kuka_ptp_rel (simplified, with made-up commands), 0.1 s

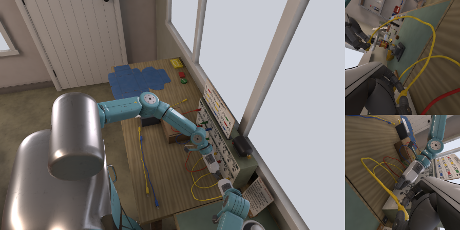R joints 72 33 -63 88 76 -58 -50, 597 -96 915, 41 -2 -91, 4 100 0, 2, tips 17 34 106, 18 57 107, 6 45 63. L joints 85 24 -101 67 114 -27 -71, 623 52 821, 39 -7 -92, -3 100 -9, 2, tips 16 -34 106, 19 -57 108, 7 -45 63. Torso joints 272. Base. Camera 234 -386 1800, 22 65 -73, 96 -29 3

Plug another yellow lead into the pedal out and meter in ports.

R: GRIP(0.0)
L: PTP_REL {A1 -0.27, A2 -0.22, A3 0.50, A4 -0.73, A5 0.40, A6 -0.57, A7 -0.70}
L: GRIP(0.0)
